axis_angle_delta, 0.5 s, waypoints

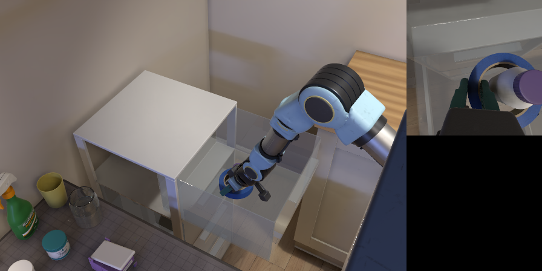R 775 -242 737, 47 -13 -88, -27 -96 -1, 19. Camera 387 495 1796, 38 -60 -70, -86 -51 -3

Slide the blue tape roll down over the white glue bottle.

position: -0.1 0.0 -4.6; rotation: -0.94 -0.29 -0.17 0.1; gripper: 0.0
